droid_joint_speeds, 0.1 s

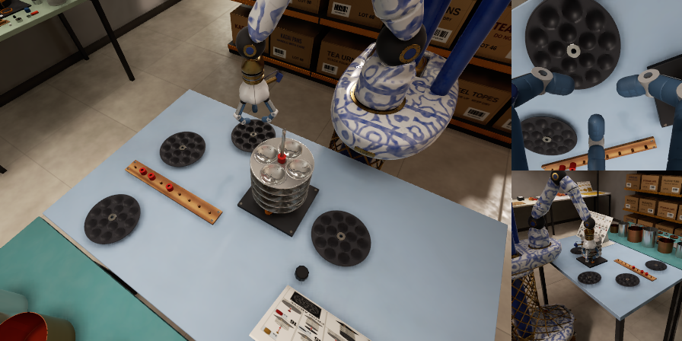R joints 50 27 -6 124 6 30 -97, 269 -305 909, -1 2 -100, 81 59 0, 44, tips 0 -32 134, 26 15 133, -26 14 133. Torso joints 582. Base. Camera 798 46 1515, -48 -33 -82, -53 85 -3

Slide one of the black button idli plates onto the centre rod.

[0.30, 0.59, 0.06, -0.17, 0.10, -0.41, -0.13, 0.70, 0.000, 0.012, -0.007, 0.041, 0.021, 0.022, -0.032, 0.022, 0.021, 0.000, 0.000, 0.000, 0.00]
